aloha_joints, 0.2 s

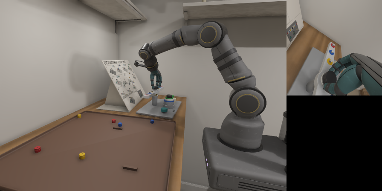R joints 12 24 -13 83 -32 76 102, 439 -264 124, 2 0 -100, -44 -90 -1, 25, tips 12 20 104, 20 58 105, 6 57 105. Torso joints 475. Base. Camera 265 621 283, 26 -94 -23, -96 -27 3
[0.211, 0.424, -0.222, 1.454, -0.561, 1.334, 1.773, 0.31, 0.012, 0.020, 0.104, 0.020, 0.058, 0.105, 0.006, 0.057, 0.105, 0.475, 0.000, 0.000, 0.000]

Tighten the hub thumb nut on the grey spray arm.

[0.257, 0.667, -0.242, 1.088, -0.409, 1.713, 2.077, 0.12, 0.016, 0.036, 0.100, 0.019, 0.048, 0.103, 0.005, 0.048, 0.101, 0.476, 0.000, 0.000, 0.000]
